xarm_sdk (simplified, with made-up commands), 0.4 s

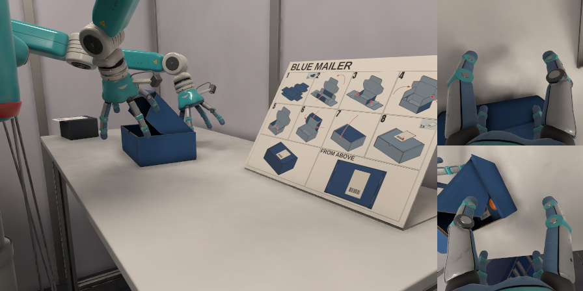R 352 -137 131, 34 36 -87, -93 -3 -38, 126, tips 0 -73 123, 73 0 123, 0 73 123, -73 0 123. L 612 -30 69, 23 -28 -93, 57 -74 36, 126, tips 0 73 123, 73 0 123, 0 -73 123, -73 0 123. Base. Camera 74 -947 244, 54 82 -21, 83 -55 -2
right.set_servo_cartesian([352.5, -136.7, 131.3, -156.6, 18.9, -80.0])
right.set_gripper_position(850)
right.move_thumb(0.0, -72.6, 123.0)
right.move_index(72.5, 0.0, 123.3)
right.move_middle(0.0, 72.8, 123.2)
right.move_ring(-72.6, 0.0, 123.1)
left.set_servo_cartesian([611.5, -30.4, 68.7, 158.7, -0.5, 37.8])
left.set_gripper_position(850)
left.move_thumb(0.0, 72.6, 122.9)
left.move_index(72.7, 0.0, 122.9)
left.move_middle(0.0, -73.0, 123.0)
left.move_ring(-72.8, 0.0, 122.8)
base.move(0.0, 0.0, 0.0)

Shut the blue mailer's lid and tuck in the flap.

right.set_servo_cartesian([385.4, -116.7, 186.7, -150.5, 15.8, -65.3])
right.set_gripper_position(847)
right.move_thumb(0.0, -71.8, 123.3)
right.move_index(72.3, 0.0, 123.0)
right.move_middle(0.0, 72.4, 123.3)
right.move_ring(-72.0, 0.0, 123.4)
left.set_servo_cartesian([611.7, -30.4, 68.5, 158.7, -0.5, 37.8])
left.move_thumb(0.0, 72.2, 122.9)
left.move_index(72.6, 0.0, 123.0)
left.move_middle(0.0, -72.3, 122.7)
left.move_ring(-72.6, 0.0, 122.6)
